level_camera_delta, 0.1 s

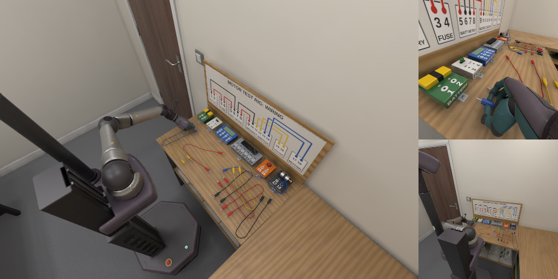R -199 1022 893, 35 87 35, 72 -1 -69, 2, tips 18 34 106, 19 58 108, 7 45 65, -10 42 58, -22 41 53. Base. Camera 1862, -6 80 60, 100 7 0

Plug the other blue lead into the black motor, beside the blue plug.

R502498499499498501498t500504499i501495498m500500500r500500500l500500500 B500500500
